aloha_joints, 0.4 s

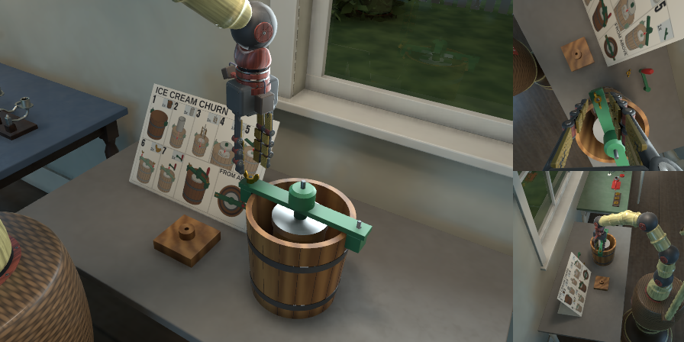R joints 34 5 33 88 0 53 78, 486 -310 292, 0 0 -100, 93 -38 0, 44. Torso joints 201. Base. Camera -210 -704 809, 73 40 -56, 49 -87 2
[0.601, 0.088, 0.583, 1.537, 0.006, 0.931, 1.356, 0.33, 0.201, 0.000, 0.000, 0.000]

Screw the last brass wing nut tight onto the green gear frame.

[0.589, 0.114, 0.559, 1.498, 0.004, 0.971, 1.064, 0.31, 0.201, 0.000, 0.000, 0.000]
